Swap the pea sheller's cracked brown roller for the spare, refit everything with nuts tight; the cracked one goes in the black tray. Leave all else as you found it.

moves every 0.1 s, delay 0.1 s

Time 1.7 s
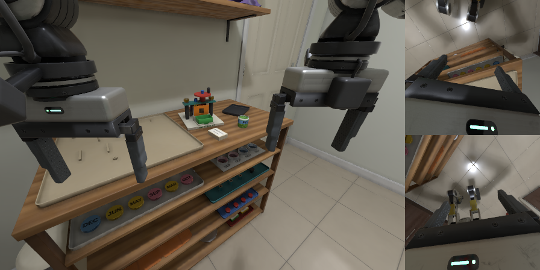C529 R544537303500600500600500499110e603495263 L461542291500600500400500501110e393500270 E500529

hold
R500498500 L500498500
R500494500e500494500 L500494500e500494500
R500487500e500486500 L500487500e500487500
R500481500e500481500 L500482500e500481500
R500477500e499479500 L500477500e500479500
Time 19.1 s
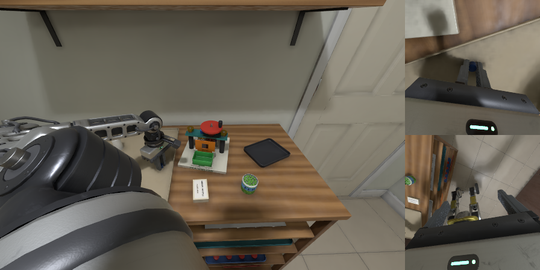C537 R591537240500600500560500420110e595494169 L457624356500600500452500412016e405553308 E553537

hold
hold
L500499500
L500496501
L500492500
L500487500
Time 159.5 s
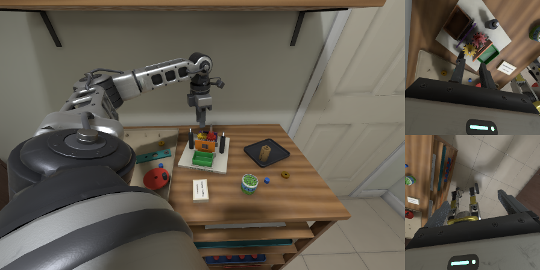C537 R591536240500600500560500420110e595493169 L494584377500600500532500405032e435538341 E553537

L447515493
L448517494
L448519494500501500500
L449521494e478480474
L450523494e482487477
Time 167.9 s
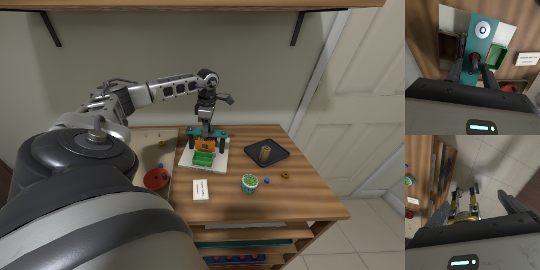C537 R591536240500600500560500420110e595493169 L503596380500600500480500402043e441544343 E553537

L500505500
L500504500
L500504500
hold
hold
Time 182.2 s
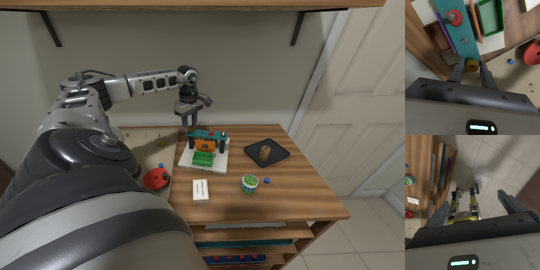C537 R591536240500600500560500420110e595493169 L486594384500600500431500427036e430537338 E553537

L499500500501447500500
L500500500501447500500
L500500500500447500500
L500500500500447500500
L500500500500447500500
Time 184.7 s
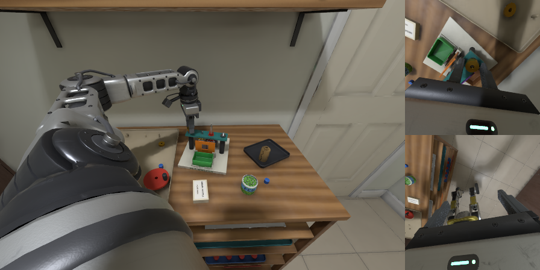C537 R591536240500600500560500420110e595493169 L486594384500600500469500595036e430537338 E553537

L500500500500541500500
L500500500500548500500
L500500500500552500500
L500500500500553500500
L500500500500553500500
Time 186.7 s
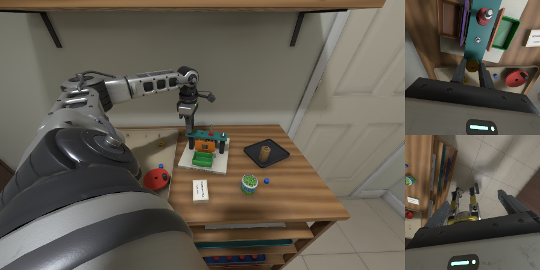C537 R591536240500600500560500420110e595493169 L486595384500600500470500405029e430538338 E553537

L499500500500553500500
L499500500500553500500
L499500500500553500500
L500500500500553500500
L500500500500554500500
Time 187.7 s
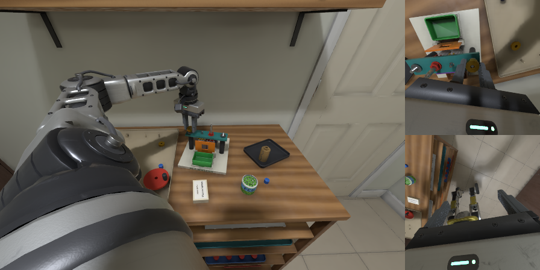C537 R590536240500600500560500420110e595493169 L486595384500600500416500555033e430538338 E553537

L500501500499461500500
L500501500500451500500
L500500500500448500500
L500499500500448500500
L500500500500447500500
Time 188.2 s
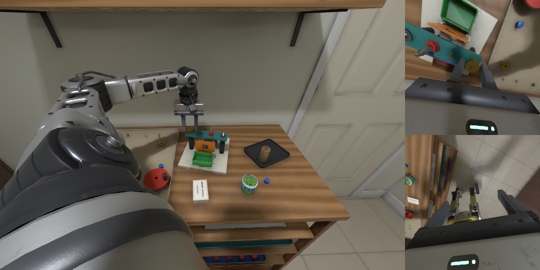C537 R591536240500600500560500420110e595493169 L486595384500600500401500489036e430538338 E553537

L500500500500447500500
L500500500500447500500
L500500500500447500500
L501500500501447500500
L501500500501447500500
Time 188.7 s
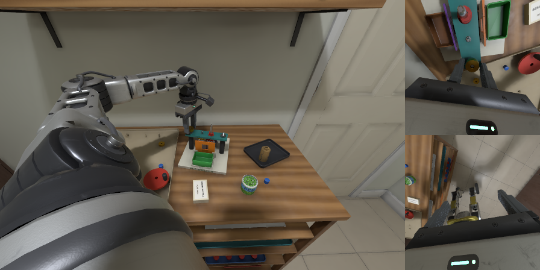C537 R591536240500600500560500420110e595493169 L486595384500600499455499411036e430538338 E553537

L500500500500447500500
L499500500500447500500
L500500500500447500500
L500500500500447500500
L500500500500447500500
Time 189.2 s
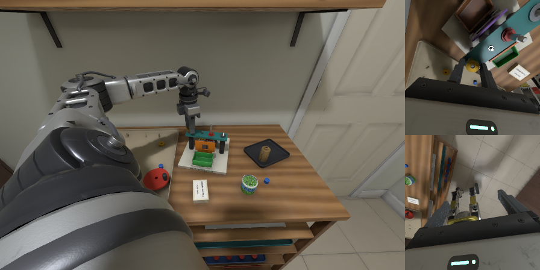C537 R591536240500600500560500420110e595493169 L486595384500600500551500414036e430538338 E553537

L500500500500447500500
L500500500500447500500
L500500500500447500500
L500500500500447500500
L500500500500447500500
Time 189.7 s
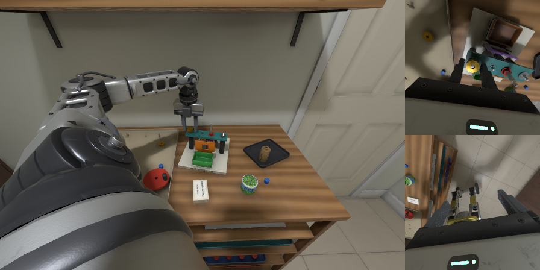C537 R591536240500600500560500420110e595493169 L486595384500600500600500496036e430538338 E553537

L500500500500447500500
L500500500500447500500
L500500500500447500500
L500500500500447500500
L500500500500447500500
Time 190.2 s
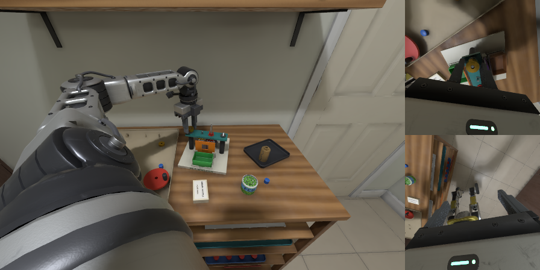C537 R591536240500600500560500420110e595493169 L486595384500600500566500575036e430538338 E553537

L500500500500449500500
L500500500500456500500
L500500500499466500500
L500500500499481500500
hold
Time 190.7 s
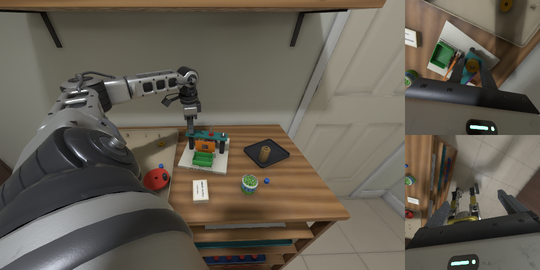C537 R591536240500600500560500420110e595493169 L486595384500600500476500597036e430538338 E553537

L500500500500499500500
hold
hold
L500500500500514500464
L500500500500528500500
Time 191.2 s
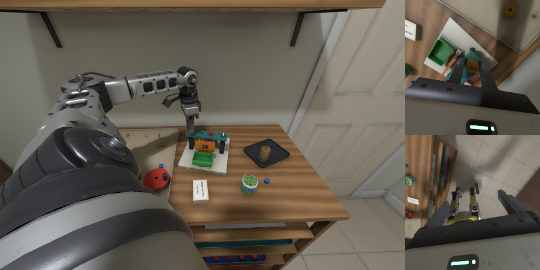C537 R591536240500600500560500420110e595493169 L486595384500600500471500596036e430538338 E553537

L500500500500540500500
L500500500501548500500
L500500500501552500500
L500500500500553500500
L500500500500553500500
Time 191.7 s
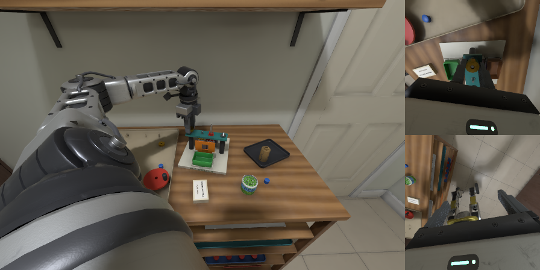C537 R591536240500600500560500420110e595493169 L486595384500600500553500585028e430538338 E553537

L500500500500553500500
L500500500500553500500
L500500500500553500500
L500500500500553500500
L500500500500553500500
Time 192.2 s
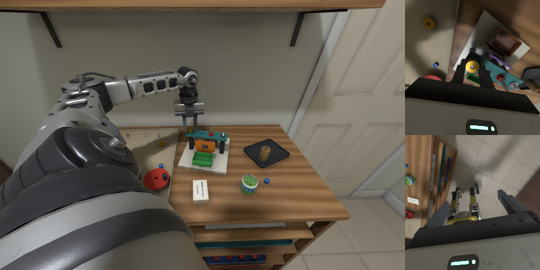C537 R591536240500600500560500420110e595493169 L486595384500600500600500502028e430539338 E553537

L499500500500553500500
L499500500500553500500
L499500500500553500500
L499500500500553500500
L499500500500553500500
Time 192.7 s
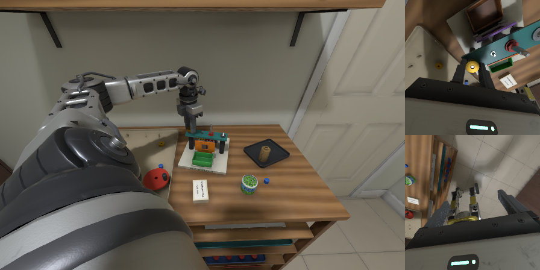C537 R591536240500600500560500420110e595493169 L486595384500600500556500417028e430539338 E553537

L499500500500553500500
L499500500500553500500
L499500500500553500500
L499500500500553500500
L499500500500553500500
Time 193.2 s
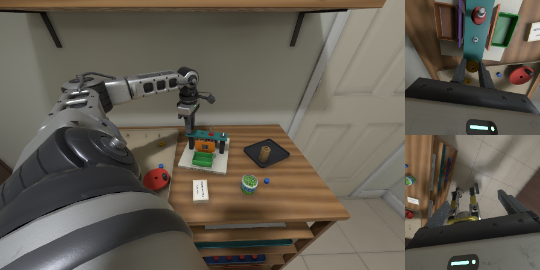C537 R591536240500600500560500420110e595493169 L486595384500600500461500408028e430539338 E553537

L499500500500553500500
L499500500500553500500
L499500500500553500500
L499500501500553500500
L499500501500553500500
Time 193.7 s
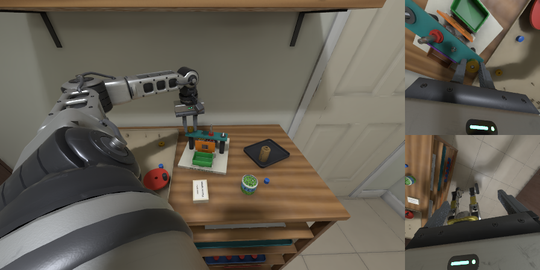C537 R591536240500600500560500420110e595493169 L486595384500600500404500473028e430539338 E553537

L499500501500551500500
L500500500500544500500
L500500500500532500510
L500500500500506500507
L500500500500480500500
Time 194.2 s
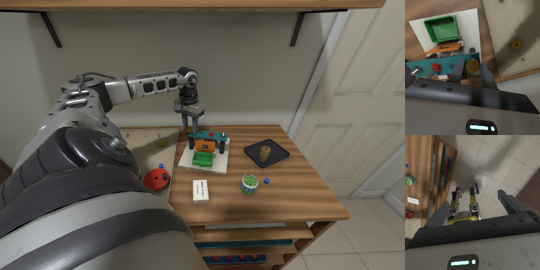C537 R591536240500600500560500420110e595493169 L486595384500600500416500554036e430539338 E553537

L500500500500461500500
L500500500500451500500
L500500500500448500500
L500500500500447500500
L500500500500447500500
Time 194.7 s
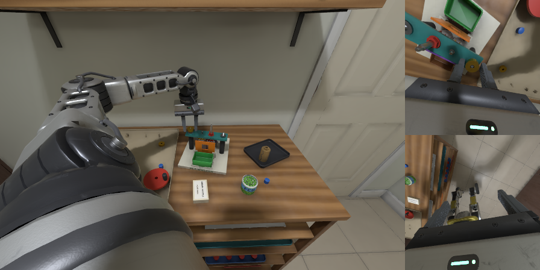C537 R591536240500600500560500420110e595493169 L486595384500600500402500479035e430539338 E553537

L500500500500447500500
L500500500500447500500
L500500500500447500500
L500500500500447500500
L500500500500447500500
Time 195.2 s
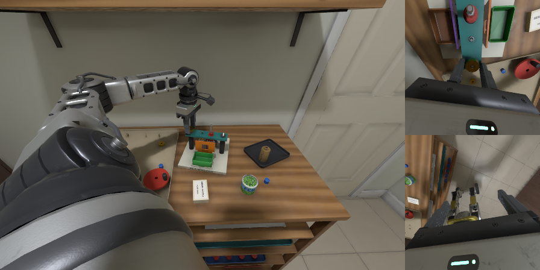C537 R591536240500600500560500420110e595493169 L486595384500600500465500406035e430539338 E553537

L500500500500447500500
L500500500500447500500
L500500500500447500500
L500500500500447500500
L500500500500447500500
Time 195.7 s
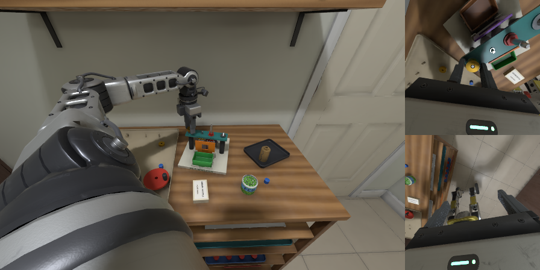C537 R591536240500600500560500420110e595493169 L486595384500600500560500420035e430539338 E553537

L500500500500447500500
L500500500500447500500
L500500500500447500500
L500500500500447501500
L500500500500447501500
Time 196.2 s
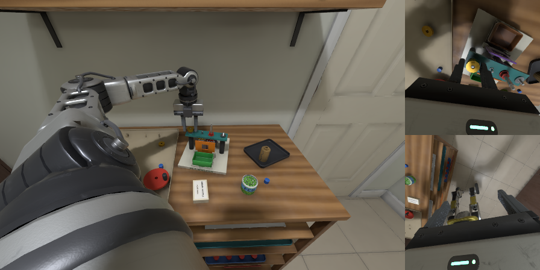C537 R591536240500600500560500420110e595493169 L486595384500600500600500507035e430539338 E553537

L501500500500447500500
L500500500500447500500
L500500500500447500500
L500500500500447500500
L500500500500448500500
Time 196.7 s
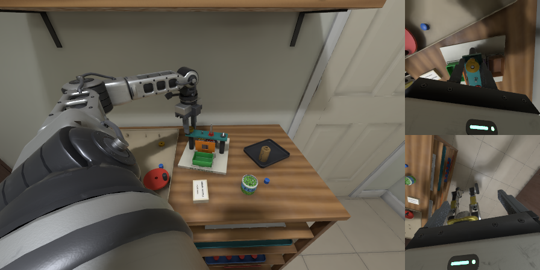C537 R591536240500600500560500420110e595493169 L486595384500600500548500588035e430539338 E553537

L500500500500449500500
L500500500500456500500
L500500500500466500500
L500500500500481500500
L500500500500493500500
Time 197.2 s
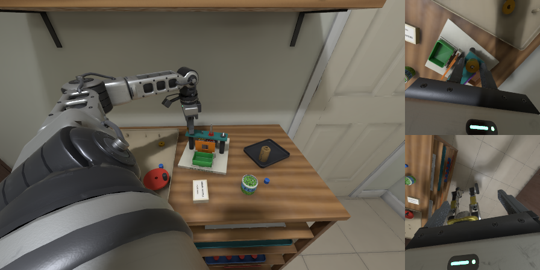C537 R591536240500600500560500420110e595493169 L486595384500600500472500596035e430539338 E553537

hold
hold
L500500500500514500465
L500500500500529500500
L500500500500540500500
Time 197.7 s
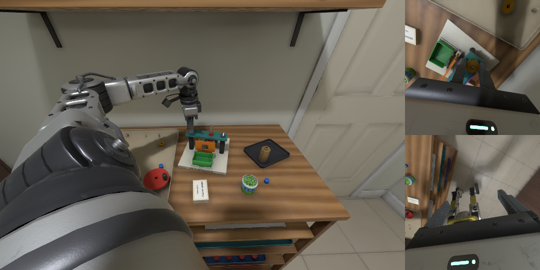C537 R591536240500600500560500420110e595493169 L486595384500600500483500599029e430539338 E553537

L500500500500548500500
L500500500500552500500
L500500500500553500500
L500500500500553500500
L500500500500554500500
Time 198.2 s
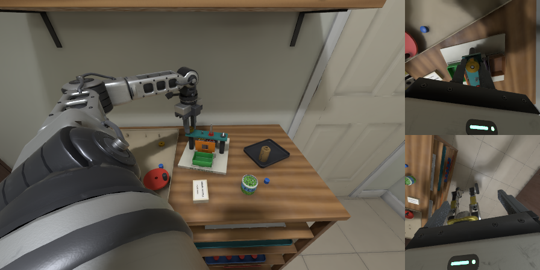C537 R591536240500600500560500420110e595493169 L486595384500600500568500573029e430539338 E553537

L500500500500554500500
L500500500500553500500
L500500500500553500500
L500500500500553500500
L499500500500553500500
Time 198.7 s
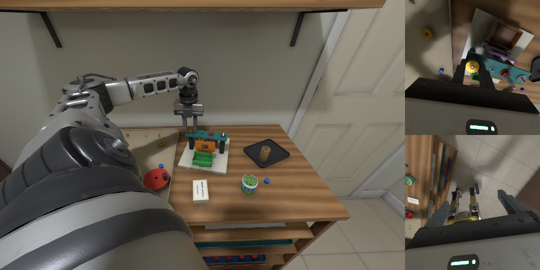C537 R591536240500600500560500420110e595493169 L486595384500600500600500492029e430539338 E553537

L499500500500553500500
L499500500500553500500
L499500500500553500500
L499500500500553500500
L499500500500553500500
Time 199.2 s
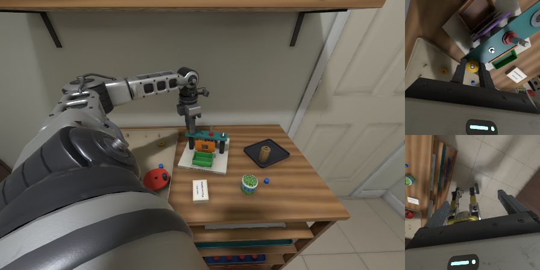C537 R591536240500600500560500420110e595493169 L486595384500600500538500408029e430539338 E553537

L499500500500553500500
L499500500500553500500
L499500500500553500500
L499500500500553500500
L499500500500553500500
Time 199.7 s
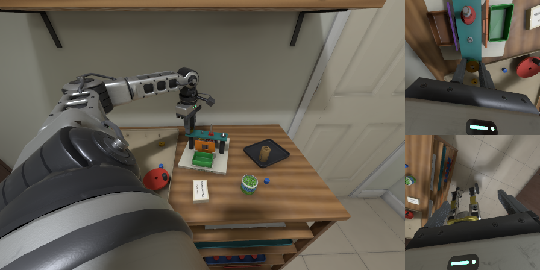C537 R591536240500600500560500420110e595493169 L486595384500600500443500418029e430539338 E553537

L499500500500553500500
L499500500500553500500
L499500500500553500500
L499500500500553500500
L500500501500552500500
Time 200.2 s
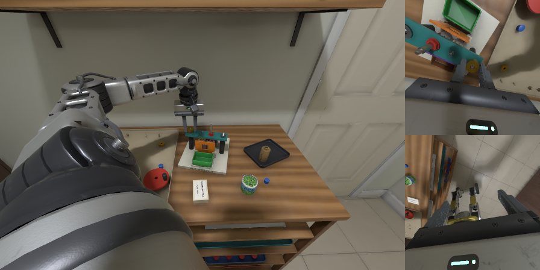C537 R591536240500600500560500420110e595493169 L486595384500600500400500503029e430539338 E553537

L500500501500545500500
L500500500500532500510
L500500500500506500507
L500500500500481500500
L500500500500463500500
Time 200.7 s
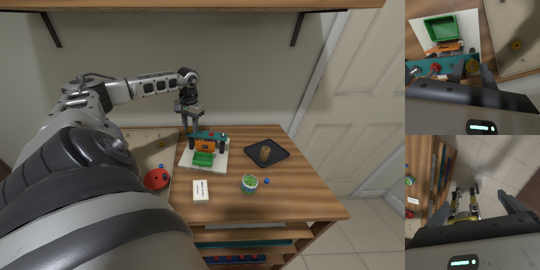C537 R591536240500600500560500420110e595493169 L486595384500600500413500549036e430539338 E553537

L500500500500453500500
L500500500500449500500
L500500500500449500500
L500500500500449500500
L500500500500448500500
